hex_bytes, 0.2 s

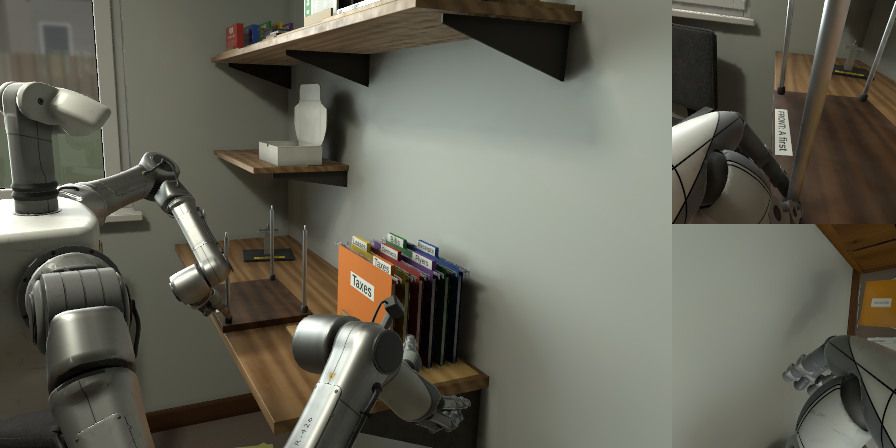R 161 405 787, 45 17 88, 55 71 -43, 104, tips 9 -10 133, 25 112 135, 7 113 135, -11 113 131. L -286 569 1419, 51 76 41, 61 2 -79, 0, tips 17 -40 134, 18 -62 135, 7 -49 67, -11 -47 60. Base. Camera 619, 0 22 98, 100 -2 0

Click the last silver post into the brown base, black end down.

8018048048008008000008008008008008008008008008008008008007FF7FE817800800800FFF80E7A27D881985A7CC800800800800800800800800800
